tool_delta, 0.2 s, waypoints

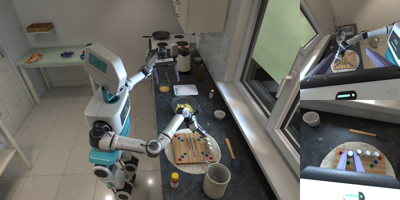R 329 1025 936, 61 79 2, 3 0 -100, 21. L 91 707 1131, 13 42 -90, -99 4 -12, 128. Base. Camera 2019, -2 61 79, 100 4 0

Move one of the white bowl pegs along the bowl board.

R466496469500499500480 L500500500 B500500500
